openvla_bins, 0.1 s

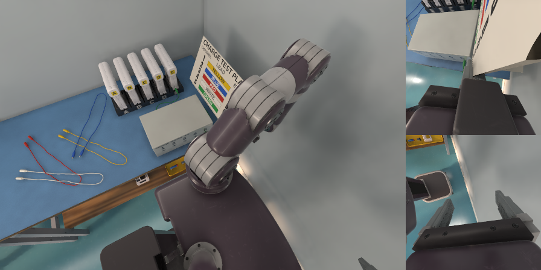R 399 262 408, 15 5 99, 89 -43 -12, 94. L 115 -77 875, -58 -12 81, 81 -25 53, 7. Base. Head 63 63. Camera 935, 0 -45 -89

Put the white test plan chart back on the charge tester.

128 128 128 128 128 128 255 128 127 129 128 124 117 0 128 128 128 128 128
